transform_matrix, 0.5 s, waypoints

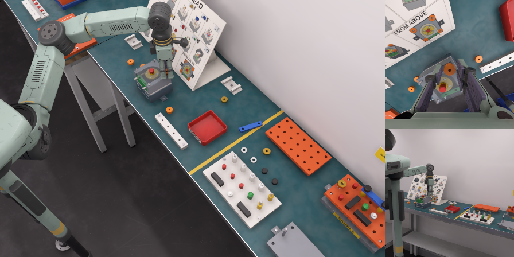R 743 -128 118, 0 0 -100, -74 -67 0, 32. Base. Camera 44 -779 1144, 44 34 -83, 58 -81 -3
matrix: 0.673 -0.739 -0.001 0.743 -0.739 -0.673 0.000 -0.128 -0.001 0.001 -1.000 0.118; gripper: 0.032
base: 0.000 0.000 0.000

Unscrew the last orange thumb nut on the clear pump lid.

matrix: -0.337 -0.941 0.000 0.744 -0.941 0.337 0.001 -0.129 -0.001 0.001 -1.000 0.118
